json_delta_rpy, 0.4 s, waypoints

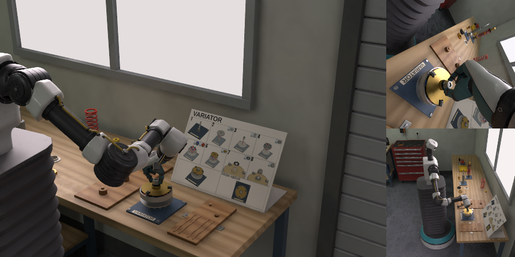R 371 -370 119, 31 0 -95, -1 100 0, 9, tips 15 29 125, 15 63 127, 6 43 74, -10 40 66, -21 39 59. Base. Camera -1043 -1230 1028, 82 41 -40, 45 -89 0

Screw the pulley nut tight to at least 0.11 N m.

{"arm": {"position": {"x": -0.2, "y": 1.0, "z": 0.1}, "rotation": {"roll": 0.0, "pitch": 2.5, "yaw": -37.7}, "grip": 0.00, "thumb": {"thumb_x": 2.7, "thumb_y": 20.4, "thumb_z": -7.3}, "index": {"index_x": 4.2, "index_y": -22.5, "index_z": -9.6}, "middle": {"middle_x": 0.0, "middle_y": 0.0, "middle_z": -3.0}, "ring": {"ring_x": 0.0, "ring_y": 0.0, "ring_z": -3.0}, "little": {"little_x": 1.0, "little_y": 0.0, "little_z": -3.0}}, "base": {"forward": 0.0, "left": -0.1, "turn_left": 0.0}}
